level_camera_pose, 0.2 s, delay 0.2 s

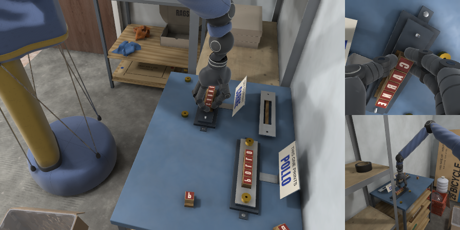R 132 713 781, -5 100 1, -98 -5 -17, 14, tips 0 -19 176, 15 12 177, -15 22 179. Base. Camera 761, -1 70 71, 100 1 0
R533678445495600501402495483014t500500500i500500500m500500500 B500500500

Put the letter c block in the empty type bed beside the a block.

R533678445495600501402495483022t500496500i500505500m500505500
